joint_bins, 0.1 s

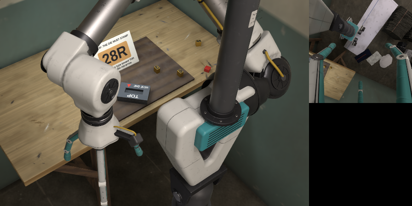R joints 145 -18 -84 100 -39 71 -159, 62 250 1213, 0 0 -100, 0 100 0, 175, tips 0 -96 200, 83 48 200, -83 48 200. Torso joints 411. Base. Camera -389 466 2010, 52 -41 -75, -59 -81 3

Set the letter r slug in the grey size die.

126 129 124 131 126 125 131 244 128 132 128 124 126 128 132 126 128 128 128 128 128
